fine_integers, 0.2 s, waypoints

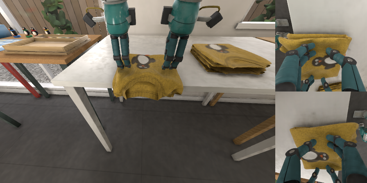R 490 -77 50, 19 4 -98, -98 3 -19, 27, tips 0 -21 145, 12 21 147, -12 24 148. L 496 61 47, 20 -5 -98, 98 0 20, 27, tips 0 22 146, 12 -24 148, -12 -21 148. Base. Head 3 42. Camera 185 5 183, 74 4 -67, 5 -100 0
48964,-7748,4974,-20684,21311,-1542,2658,0,-2109,14533,1151,2127,14683,-1152,2390,14761,49622,6131,4744,20984,20874,1614,2717,0,2154,14581,1152,-2411,14834,-1151,-2134,14759,0,0,0,538,7345

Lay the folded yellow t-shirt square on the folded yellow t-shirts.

49183,-7836,6803,-20450,20287,-2636,5449,0,-4009,14533,1151,3827,14683,-1152,3890,14661,49729,6230,6574,20677,19964,2767,5316,0,3954,14581,1151,-3811,14634,-1151,-3835,14659,3,0,0,538,7342
